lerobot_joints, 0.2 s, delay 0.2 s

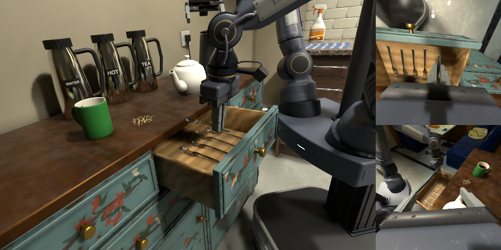R joints 12 3 2 78 35 95 89, 416 -208 427, 14 81 -58, 99 -14 5, 110. L joints -31 26 -21 95 -9 59 151, 476 132 173, 7 -7 -99, 70 71 0, 7. Torso joints 390. Camera 604 612 412, -10 -90 -42, -98 15 -9
{"right_j1.pos": 11.9, "right_j2.pos": 3.3, "right_j3.pos": 1.8, "right_j4.pos": 78.4, "right_j5.pos": 35.2, "right_j6.pos": 94.6, "right_j7.pos": 88.7, "right_grip.pos": 100, "left_j1.pos": -31.3, "left_j2.pos": 26.4, "left_j3.pos": -21.0, "left_j4.pos": 95.1, "left_j5.pos": -8.5, "left_j6.pos": 59.5, "left_j7.pos": 151.2, "left_grip.pos": 7, "t1.pos": 390.0}

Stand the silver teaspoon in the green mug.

{"right_j1.pos": 11.9, "right_j2.pos": 3.3, "right_j3.pos": 1.8, "right_j4.pos": 78.4, "right_j5.pos": 35.2, "right_j6.pos": 94.6, "right_j7.pos": 88.6, "right_grip.pos": 100, "left_j1.pos": -32.5, "left_j2.pos": 26.4, "left_j3.pos": -21.1, "left_j4.pos": 91.6, "left_j5.pos": -12.7, "left_j6.pos": 62.7, "left_j7.pos": 147.4, "left_grip.pos": 0, "t1.pos": 390.0}
